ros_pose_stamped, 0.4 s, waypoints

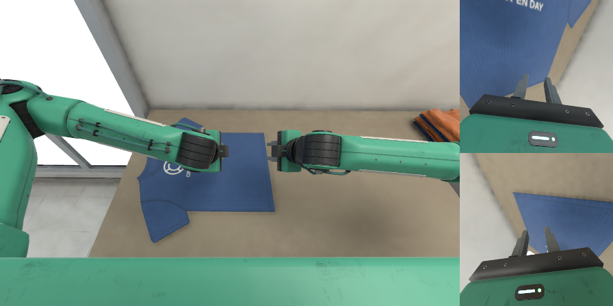R 500 -134 939, 59 29 -75, -79 0 -62, 34. L 499 33 939, 60 -19 -78, 79 1 61, 34. Base. Head 0 52. Camera 129 1 1407, 61 0 -79, 0 -100 0
right_pose: {position: {x: 0.5005, y: -0.1336, z: 0.9394}, orientation: {x: -0.695, y: 0.626, z: -0.129, w: 0.328}}
right_gripper: {position: 0.0342}
left_pose: {position: {x: 0.4993, y: 0.0328, z: 0.9387}, orientation: {x: 0.685, y: 0.647, z: 0.164, w: 0.291}}
left_gripper: {position: 0.0343}
base: {forward: 0.0000, left: 0.0000, turn_left: 0.000}
head: {pan: -0.001, tilt: 0.907}

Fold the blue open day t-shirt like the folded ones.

right_pose: {position: {x: 0.5014, y: -0.1345, z: 0.9387}, orientation: {x: -0.694, y: 0.627, z: -0.129, w: 0.329}}
left_pose: {position: {x: 0.5002, y: 0.0329, z: 0.9382}, orientation: {x: 0.686, y: 0.647, z: 0.166, w: 0.290}}
base: {forward: -0.0005, left: 0.0384, turn_left: 0.000}
head: {pan: 0.002, tilt: 0.906}
